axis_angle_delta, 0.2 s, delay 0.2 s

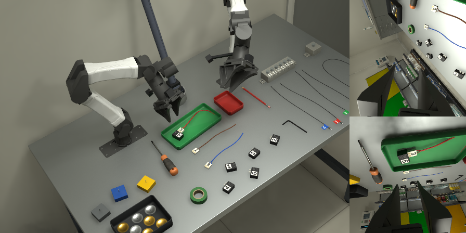R 172 -121 110, 60 13 -79, -21 98 0, 41. L 295 54 246, 58 -65 -50, 8 65 -76, 53. Camera 1303 -730 1441, -61 33 -72, 57 82 -10

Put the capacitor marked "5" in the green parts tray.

done
